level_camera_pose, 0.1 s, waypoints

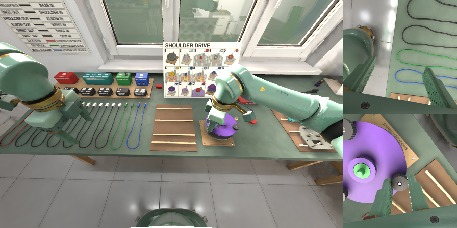R 165 394 258, 0 100 -1, -51 -1 -86, 25. L -298 323 198, 0 100 0, 9 0 100, 77. Base. Head 0 51. Camera 496, 0 78 63, 100 0 0
R541598314500600499449499414025 L425581300500600500509500600077 B500500500 E500500

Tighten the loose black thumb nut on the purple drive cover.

R541598315500600499450499414000 L426581300500600500509500600077 B500501500
